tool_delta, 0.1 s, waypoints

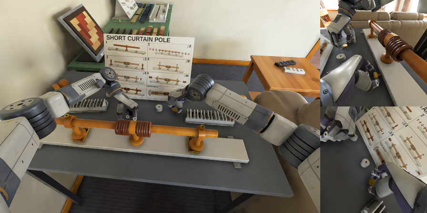R 70 535 492, 0 100 0, -53 0 85, 18, tips 15 30 124, 24 64 125, 6 63 125, -10 40 59, -21 40 54. L -141 543 409, -6 79 -61, -100 0 10, 9, tips 15 -29 124, 15 -64 125, 7 -44 67, -10 -40 59, -21 -40 54. Base. Camera 559, 0 72 69, 100 0 0

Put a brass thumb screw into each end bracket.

R500500430499501501485t501506498i500496499m500498499r500501498l500501499 L511501470500499500491t501491497i502509497m500499496r500499498l500499499 B500500500
